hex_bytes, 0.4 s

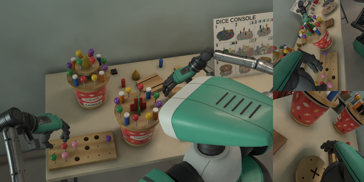R 195 1055 973, 0 100 -1, -98 0 -20, 96, tips 15 -21 118, 21 115 119, 4 115 120, -12 115 117, -28 113 96. L -268 880 589, 0 100 0, -75 0 -66, 32, tips 15 -23 124, 24 -71 125, 6 -71 125, -10 -40 66, -22 -39 59. Base. Camera 1126, 0 73 68, 100 0 0

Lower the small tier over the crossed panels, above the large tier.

7F87F588C800800800000800800800800800800800800800800800800800800800800800800800800800AA3800800800800800800800800800800800800800800800800800800
